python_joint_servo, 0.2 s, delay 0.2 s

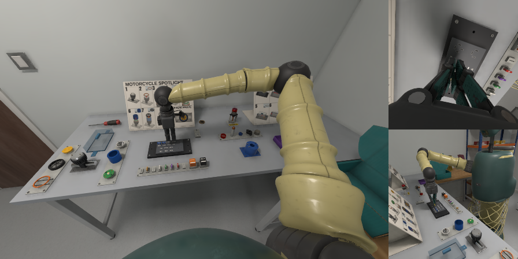R joints 114 39 70 114 106 79 -9, 656 -88 65, -1 0 -100, -98 19 1, 4. Torso joints 493. Base. Head -20 39. Camera 131 -30 533, 73 -27 -63, -34 -94 0
arm.servo_j([1.982, 0.679, 1.225, 1.988, 1.843, 1.377, -0.155])
arm.gripper.move(0.004)
torso.move(0.493)
base.move(0.000, 0.000, 0.000)
head.move(-0.349, 0.680)

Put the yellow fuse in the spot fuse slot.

arm.servo_j([1.972, 0.680, 1.211, 1.994, 1.820, 1.359, -0.131])
arm.gripper.move(0.000)
